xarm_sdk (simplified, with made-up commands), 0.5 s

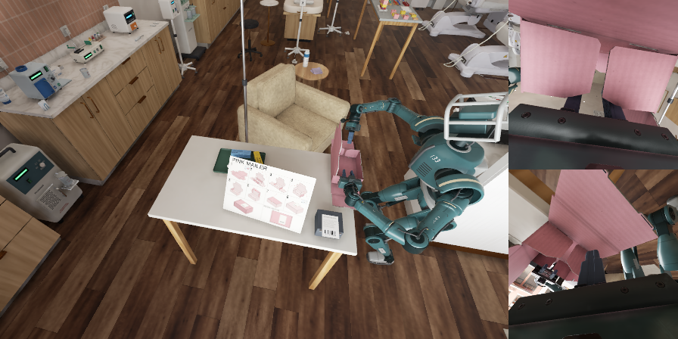R 439 -222 904, 1 64 -77, -60 -61 -52, 0. L 472 59 921, -1 -98 -18, 100 -1 3, 31. Base. Camera 826 972 1929, 13 -63 -76, -98 -20 0
right.set_servo_cartesian([439.1, -222.2, 904.5, -145.9, 22.0, -30.0])
right.set_gripper_position(0)
left.set_servo_cartesian([472.2, 58.8, 920.9, 171.3, 79.5, 80.8])
left.set_gripper_position(241)
base.move(0.0, 0.0, 0.0)

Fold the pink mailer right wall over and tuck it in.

right.set_servo_cartesian([458.3, -315.6, 899.5, -147.0, -1.3, -18.1])
left.set_servo_cartesian([472.5, 59.4, 908.5, 176.3, 79.8, 85.6])
left.set_gripper_position(265)
base.move(0.2, 0.0, 0.0)
